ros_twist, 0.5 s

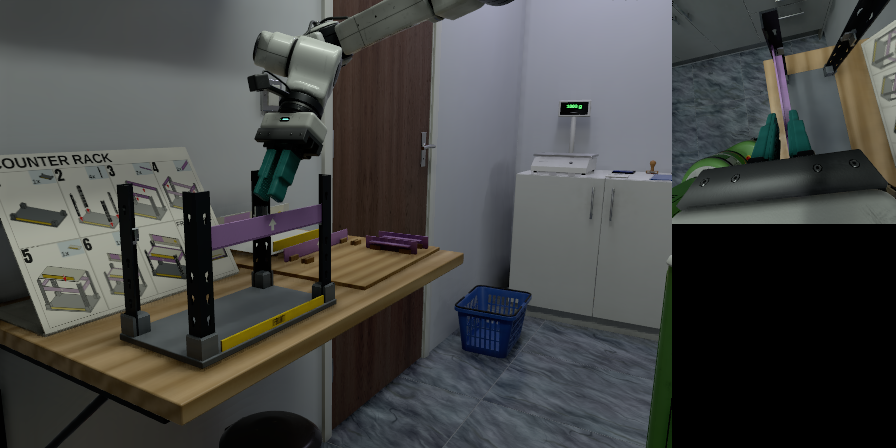R 436 425 219, -10 52 -85, 98 18 0, 16. Base. Camera -191 927 318, 69 -70 -18, -71 -70 0

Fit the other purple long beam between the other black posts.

twist: {linear: {x: 0.145, y: -0.070, z: 0.148}, angular: {x: -0.06, y: 0.00, z: -0.74}}
gripper: {position: 0.016}
cmd_vel: {linear: {x: 0.000, y: 0.000}, angular: {z: 0.000}}
